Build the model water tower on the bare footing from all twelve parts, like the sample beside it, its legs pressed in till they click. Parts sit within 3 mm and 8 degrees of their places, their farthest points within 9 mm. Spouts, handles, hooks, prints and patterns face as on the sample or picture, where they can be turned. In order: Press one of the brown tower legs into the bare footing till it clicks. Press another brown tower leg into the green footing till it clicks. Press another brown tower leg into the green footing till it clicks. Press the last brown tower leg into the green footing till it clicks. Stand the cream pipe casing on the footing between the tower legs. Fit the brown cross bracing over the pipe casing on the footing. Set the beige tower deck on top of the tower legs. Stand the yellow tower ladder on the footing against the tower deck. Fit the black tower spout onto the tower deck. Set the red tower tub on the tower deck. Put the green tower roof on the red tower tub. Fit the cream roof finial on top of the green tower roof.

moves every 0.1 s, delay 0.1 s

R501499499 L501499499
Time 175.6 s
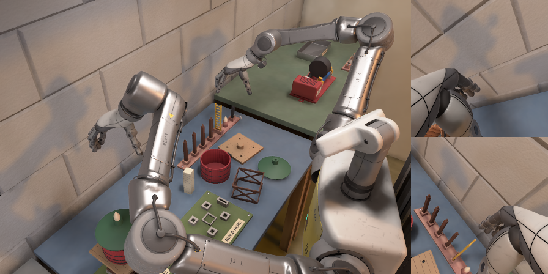C540 R525685537500600500403500524103t509490633i525612635m507613635r489613631e630616507 L438663432500600500597500476103t509510633i525388635m506387635r489387631e476644342

B497499500
B488498500
B476495500
B464493500
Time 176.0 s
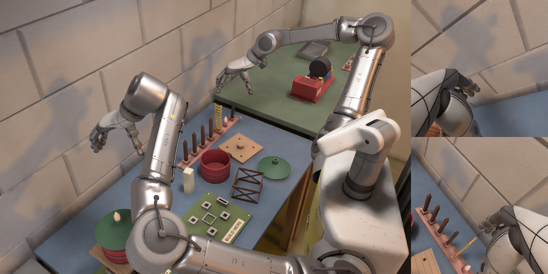C540 R527686537501600500403501524103t509490633i525612635m507613635r489613631e632616507 L440664432501600500597499476103t509510633i525388635m506387635r489387631e477644342

B454491500
B445489500
B439487501
B435487501
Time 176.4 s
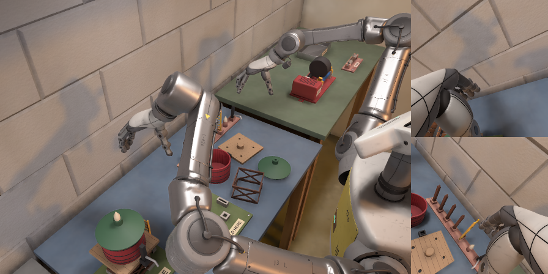C540 R548685536500600500403500524103t509490633i525612635m507613635r489613631e651616506 L462663431500600500597500476103t509510633i525388635m506387635r489387631e496643341

B433487500
B434487500
B437487500
B442488500
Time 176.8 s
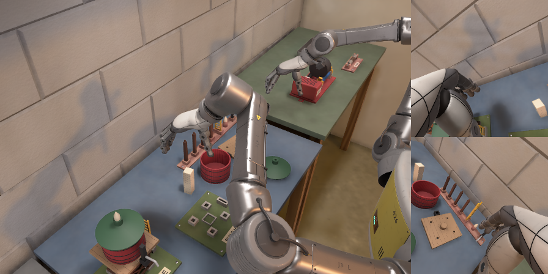C540 R577685534500600500403500524103t509490633i525612635m507613635r489613631e678616505 L490663429500600500597500476103t509510633i525388635m506387635r489387631e524644340

B450490500
B459492500
B470494500
B481496500
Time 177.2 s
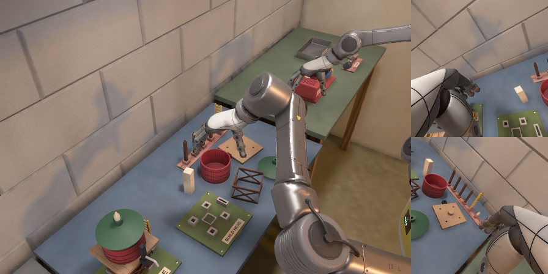C540 R597685534500600500403500524103t509490633i525612635m507613635r489613631e700616505 L511663429500600500597500476103t509510633i525388635m507387635r489387631e546644339

hold
hold
hold
hold
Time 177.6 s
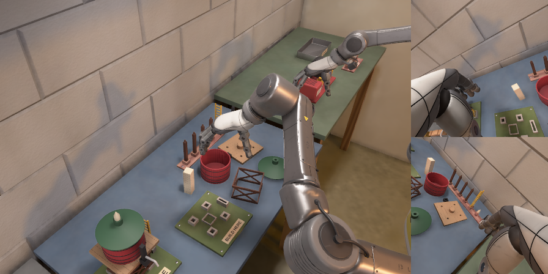C540 R599686534500600500403500524103t509490633i525612635m507613635r489613631e705616505 L513664429500600500597500476103t509510633i525388635m506387635r489387631e551644339

hold
hold
hold
hold
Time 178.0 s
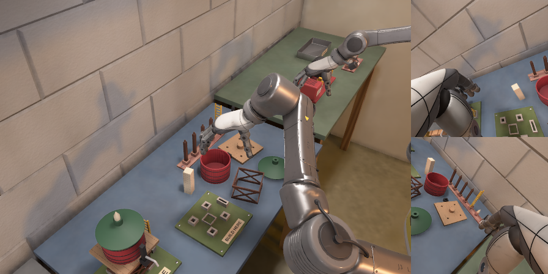C540 R600685534500600500403500524103t509490633i525612635m507613635r489613631e705616504 L514663429500600500597500476103t509510633i525388635m506387635r489387631e551644339

hold
Ri498500500m499490500r500496501
Ri495500500m498463491r499475498
Ri493500500m499441467r499439478
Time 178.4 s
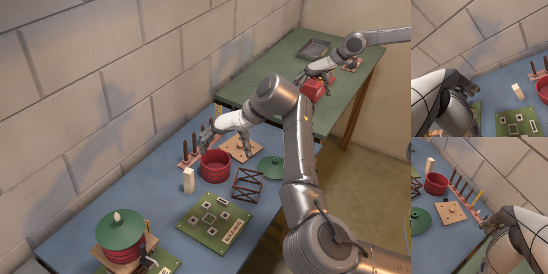C540 R600685534500600500403500524103t509490633i524612635m506606635r489611632e705616504 L513663429500600500597500476103t509510633i525388635m506387635r489387631e551644339

Ri494500499m501449450r500437450
Rr502461445
Rr502490463
Rm501498492
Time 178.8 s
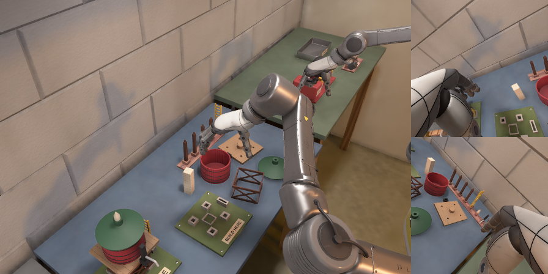C540 R600685534500600500403500524072t509490633i517608636m506548586r489543580e705616504 L513663429500600500597500476103t509510633i525388635m506387635r489387631e551644339

Rm500499495r500500496
Rr500500498
R499498498499500502500
R494495498498499505500
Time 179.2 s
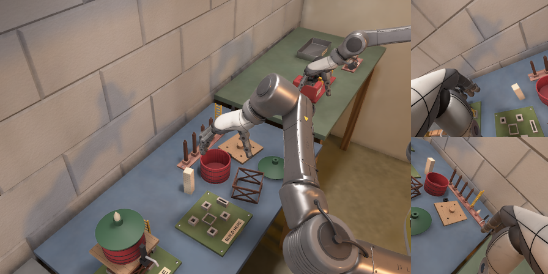C540 R599685534500600500403500524071t509490633i517608636m506547580r489544572e705616504 L513663429500600500597500476103t509510633i525388635m506387635r489387631e551644339

R488492498496498509500e502511511
R481488498494498513500e502515515
R475484498492499517500e503521520
R470480499491499521500e502527524
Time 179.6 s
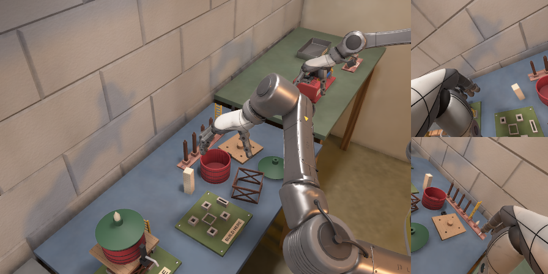C540 R593682533486599492403488522071t509490633i517608636m506547580r489544571e706620508 L513663429500600500597500476103t509510633i525388635m506387635r489387631e551644339

R466477502490500524500e499532527
R462474505489501525500e495535530
R459473508488503525500e488538532
R456475510487504524500e481539533
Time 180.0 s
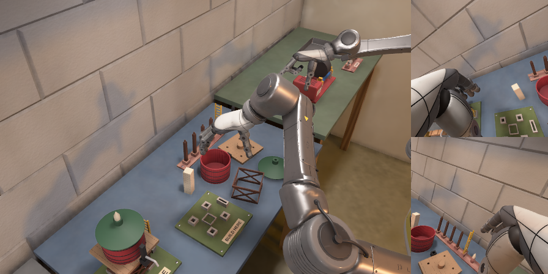C540 R576671534455586478412460526071t509490633i517608636m506547580r489544571e706632518 L513663429500600500597500476103t509510633i525388635m506387635r489387631e551644339

R452480510486506521500e473539532
R448487508486507516500
R445495503487508510500 L501499498
R442501495488507505500
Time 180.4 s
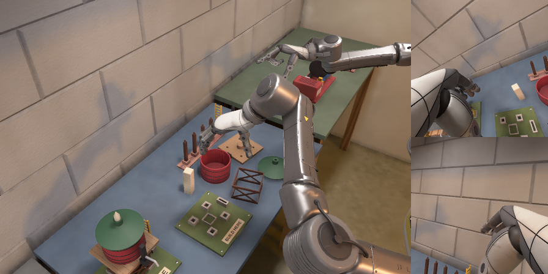C540 R555664538433566467427447542071t509490633i517608636m506547580r489544571e696647531 L513663429500600500597500476103t509510633i525388635m506387635r489387631e551644339

R441508484490506499500
R442512472492503493500
R445518458496501486500
R451526454501500481500
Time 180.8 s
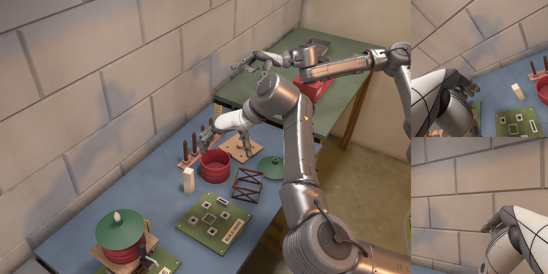C540 R531669531433564461427457553071t509490633i517608636m506547580r489544571e676654537 L513663429500600500597500476103t509510633i525388635m506387635r489387631e551644338

R464530458508502477500
R477532463513502475500e446482488
R490529468517501474500e453478484
R499522471518500474500e458477482
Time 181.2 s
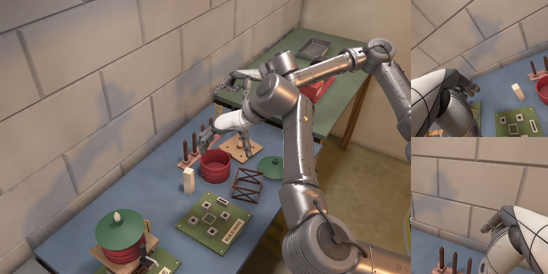C540 R519683515458586471417476550071t509490633i517608636m506547580r489544571e652649535 L513663429500600500597500476103t509510633i525388635m506387635r489387631e551644338

R506516475517499476500e464478481
R509511479515498479500e470479482
R511507484512498482500e477483484
R510503488510498486500e481486486
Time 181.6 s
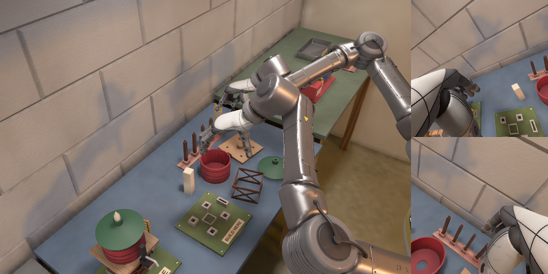C540 R522691506488599492411493545071t509490633i517608636m506547580r489544571e639640528 L513663428500600500597500476103t509510633i525388635m506387635r489387631e551643339

R508501492507499490500e487490489
R505499495
R502499497501500498500
R501498499
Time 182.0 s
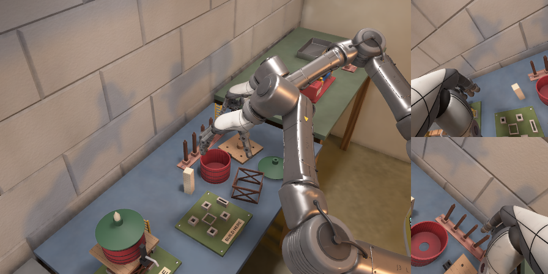C540 R525691504500600500410500544071t509490633i517608636m506547580r489544571e634635524 L513663428500600500597500476103t509510633i525388635m506387635r489387631e551644339

hold
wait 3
R502499498
R502498498
hold
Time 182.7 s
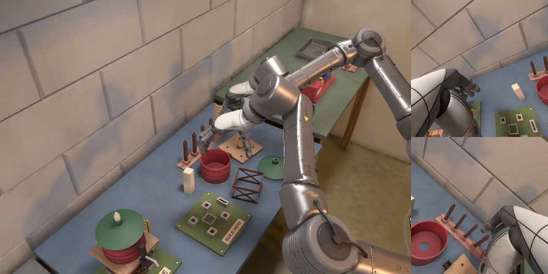C540 R525691504500600500410500544071t509490633i517608636m506547580r489544571e634635524 L513663429500600500597500476103t509510633i525388635m506387635r489387631e551644339

hold
hold
R492502497t501504501i500501500 L502499489
R481505496501502500500t501508501i499497500 L503499476
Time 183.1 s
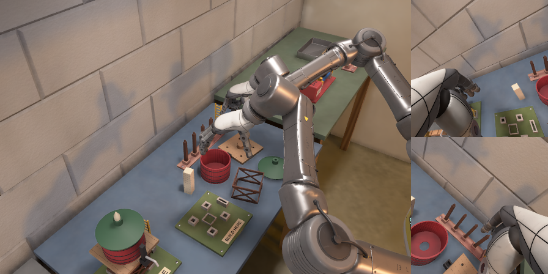C540 R526691504500600500410500544071t509490633i517608636m506547580r489544571e634635524 L513663429500600500597500476103t509510633i525388635m506387635r489387631e551644339

R468509493501503500500t502510501i500494500 L504499461
R459511492500504500500t502511500i500491500 L505500452
R455513492500504500500t502509500i500491500e454509476 L506499448
R454514493501504501500t502509500i500490500e454511473 L506499447
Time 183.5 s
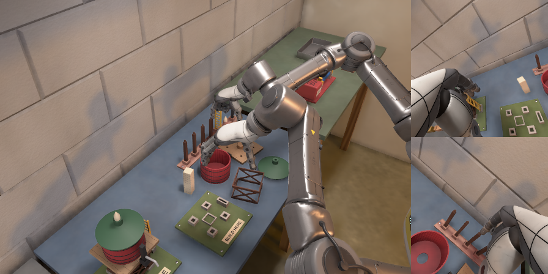C540 R513695502501600500412501547057t510501634i517601636m506547580r489544571e622637518 L515663415500600500597500476103t509510633i525388635m506387635r489387631e550645325

R454514493501505501500t502509500i500490500e454515470 L506498447
R454514493501505501500t502510500i500491499e454519468 L506499446
R455514493501504501500t502510500i500491500e455521465 L506499447
R457513493501504502500t502509500i500490500 L507499447
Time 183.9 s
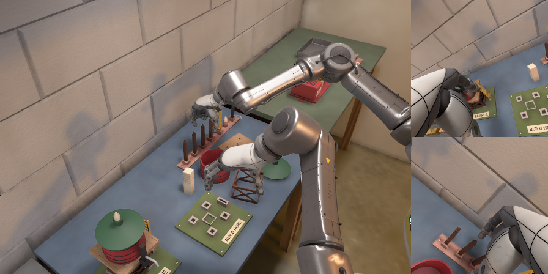C540 R494701500501600500415501553039t512512634i517589636m506547580r489544571e604642507 L517663394499600500597501476103t509510633i525388635m507387635r489387631e554647305

R466510495501504502500t502508500i500489500 L507499447
R477506497t501507500i499494500 L507499447e523503455
R489503499t501507500i499494500 L507499447
Rt500502499i501493499 L507498448
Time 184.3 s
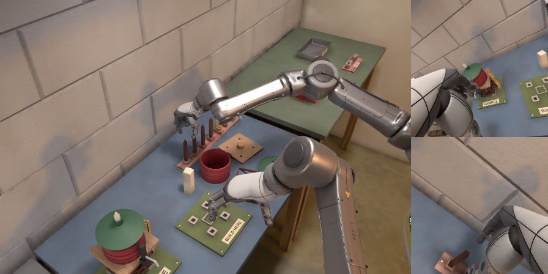C540 R479706498501600500418501557023t514523634i517577636m506546580r489544571e590650494 L519664371500600500597500476103t509510633i525388635m506387635r489387631e562649285

Rt501514497i503480495m500500498r500500498 L506499449
Rt500501500i500499500m500501500r500499500 L506499452
Rt500504500i500497500r500499500 L505499462
Rt499495501i498510502r500500501 L504498474
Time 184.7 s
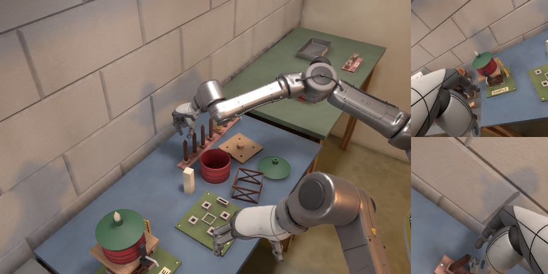C540 R478706497500600500418500557006t516532633i518564633m506547579r489543570e589650493 L522664350500600500597500476103t509510633i525388635m507387635r489387631e575650267

L502499487
hold
L501499501
hold
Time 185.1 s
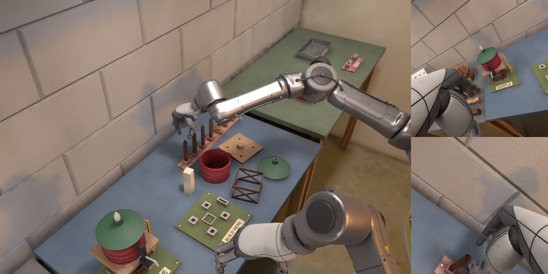C540 R478706497500600501418500557016t515528634i517573635m506548580r489543571e589650493 L523663343500600500597500476103t509510633i525388635m506387635r489387631e581651262

hold
hold
R502499501 L502498501
R502499502 L503498501
hold
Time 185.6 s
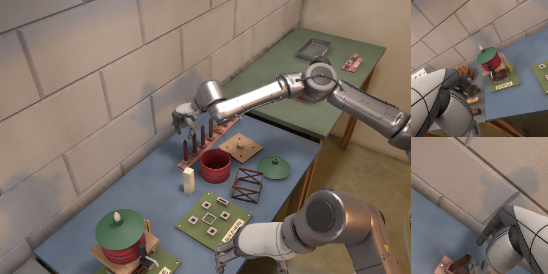C540 R478706497500600501418500557017t515528634i516574635m506548580r489543571e589650494 L523663343500600500597500476103t509510633i525388635m506387635r489387631e580651262

hold
hold
R502507500499501500500t501502500i500497500
R503516500t501504500i500496500
R503523500t501504501i500496500
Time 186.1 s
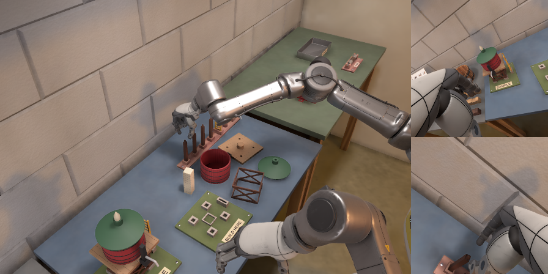C540 R478707498500600500418500557016t515528634i517573635m506548580r489543571e589651494 L523663343500600500597500476103t509510633i525388635m506387635r489387631e580650262

R502524501i500497500 L501499501
R502522501t500502499i500496499
R502519500t501512496i502487496m500500498r500500498e495510498
R501511500t501503500i500498500m500500501r500500501
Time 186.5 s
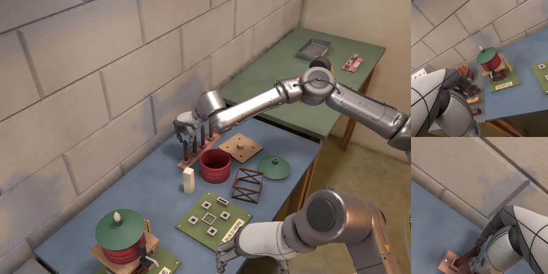C540 R479717498500600500418500557010t515532634i517569635m506547580r489543571e589656496 L523663343500600500597500476103t509510633i525388635m506387635r489387631e580650263

R501504500i500500501m500500501r500500501
Rt499501500i500499500m500500501r500500501
Rt502519493i503480492m500500497r500500497
Rt504533485i506468484
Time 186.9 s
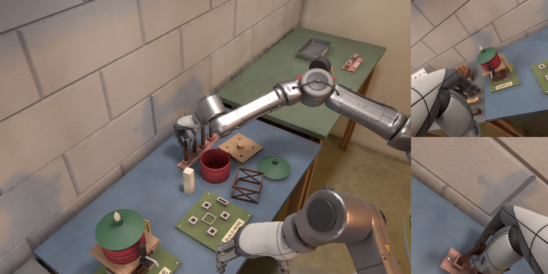C540 R478720498500600500418500557004t516536634i517565635m507547580r489543572e589656495 L523663343500600500597500476103t509510633i525388635m506387635r489387631e580651263

Rt500503500i500499500m500499500r500501500
Rt501516495i502487495m500500499r500500499
Rt503530487i505474487m500500497r500500497
R502497500t503533483i506470483r500500497
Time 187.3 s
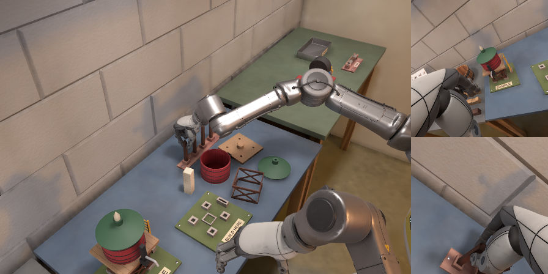C540 R478720498500600500418500557000t517539633i517562634m507547578r489544570e589656495 L523663343500600500597500476103t509510633i525388635m506387635r489387631e580651263

R502486500t504534483i507468482m500500497r500500497
R502474498t503533484m500500497r500500497
R505462488t503532484m500500497
R509457476t504533484i507468483m500500497r500501497e502476491
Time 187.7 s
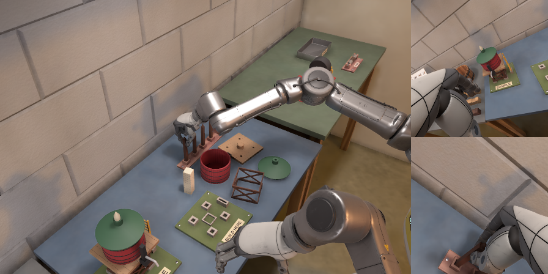C540 R479715498500600500418500557000t517540633i517561634m507547574r489544565e589654495 L523663343500600500597500476103t509510633i525388635m506387635r489387631e580651263

R512459464t504533484m500500497r500501497e503473488
R514465456t504533484m500500497e501476487
R514470453500500499500t504533483m500500497r500501498e501479485
R515472452t504533483m500501497e500479483
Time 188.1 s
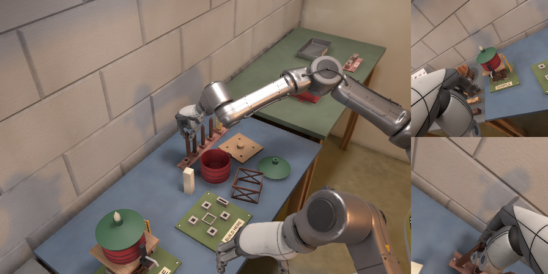C540 R483699484500600500418500557000t517540633i517561634m507548570r489545562e592643492 L523663343500600500597500476103t509510633i525388635m506387635r489387631e580651263

R516481449t504533483r500502499
R517490447t503533483
R517504447t503533484i507468482
R517513448t503533484e492496481
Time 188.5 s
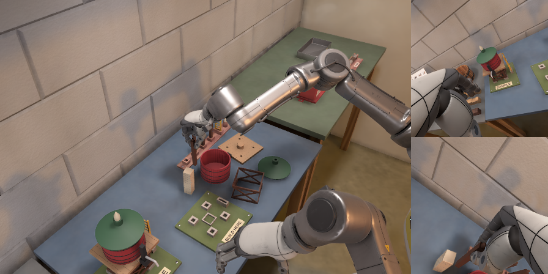C540 R489691463500600500418500557000t517540633i517561634m507549568r489547560e593635487 L523663343500600500597500476103t509510633i525388635m506387635r489387631e580651263

R516520449t503533484e490499479
R516521449t503533484e489502478
R516522449t503533484e488505477
R516521450t503533484e487505474
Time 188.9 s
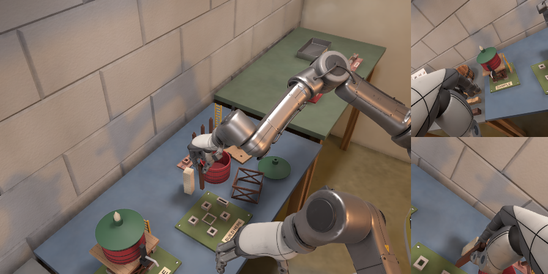C540 R495699441500600500418500557000t517540633i517561634m507549568r489547560e589633479 L523663343500600500597500476103t509510633i525388635m506387635r489387631e580651263

R516521450t503533484
R516521454t503533484
R512522467t503533484
R507520482t503533484
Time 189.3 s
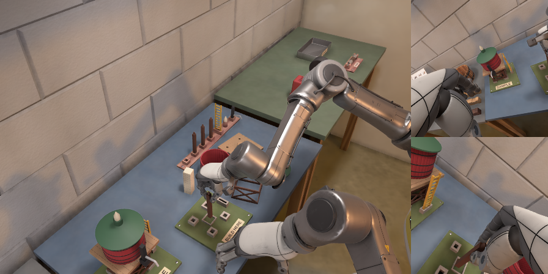C540 R502708420500600500418500557000t517540633i517561634m507549568r489547560e585635468 L523663343500600500597500476103t509510633i525388635m506387635r489387631e580651263

R503513494t503533484
Rt503533484
Rt503533484
R502498500t503533484
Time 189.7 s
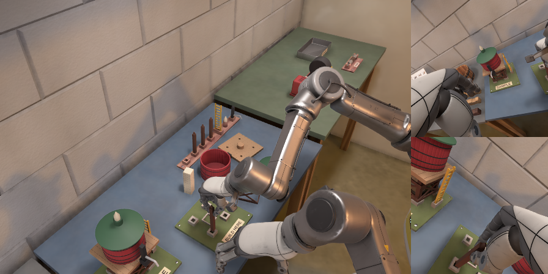C540 R503714415500600500418500557000t517540633i517561634m507549568r489547560e583638466 L523663343500600500597500476103t509510633i525388635m506387635r489387631e580651263

Rt503533484
R502501501500499502500t503533484
R503503502500499504500t503533484
R503505502t503533484
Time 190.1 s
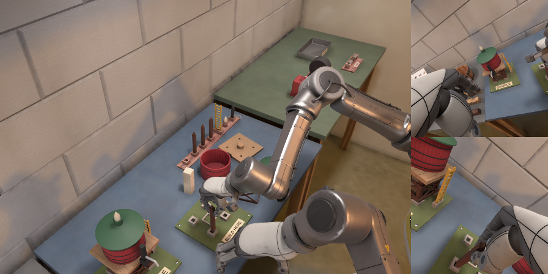C540 R503714415500600500418500557000t517540633i517561634m507549568r489547560e583638466 L523663343500600500597500476103t509510633i525388635m506387635r489387631e580651263

R502505501500500502500t503533484e499502498
R501505501t502533484
R501505501t502533484i507467482
R501505501t502533484
